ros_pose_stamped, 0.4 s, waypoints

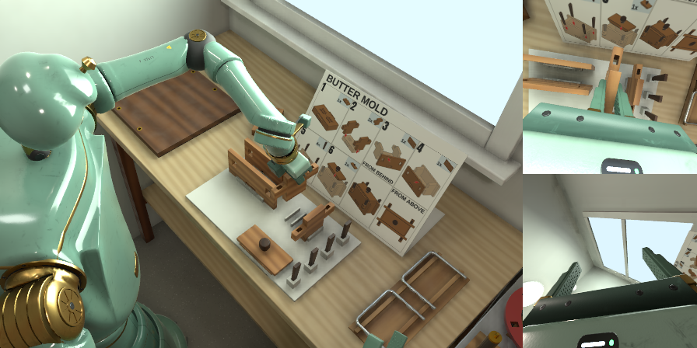R 551 -366 383, 53 59 61, 56 29 -77, 110. L 545 147 156, 31 17 -93, 48 -88 0, 15. Base. Camera 324 -617 1079, 11 64 -76, 99 -17 1
right_pose: {position: {x: 0.5511, y: -0.3664, z: 0.3827}, orientation: {x: -0.430, y: 0.110, z: -0.415, w: 0.794}}
right_gripper: {position: 0.1100}
left_pose: {position: {x: 0.5448, y: 0.1467, z: 0.1565}, orientation: {x: -0.953, y: -0.244, z: -0.176, w: 0.044}}
left_gripper: {position: 0.0153}
base: {forward: 0.0000, left: 0.0000, turn_left: 0.000}

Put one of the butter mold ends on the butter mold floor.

right_pose: {position: {x: 0.5510, y: -0.3656, z: 0.3829}, orientation: {x: -0.431, y: 0.110, z: -0.415, w: 0.794}}
left_pose: {position: {x: 0.5314, y: 0.2401, z: 0.2007}, orientation: {x: -0.980, y: -0.086, z: -0.178, w: 0.015}}
left_gripper: {position: 0.0003}
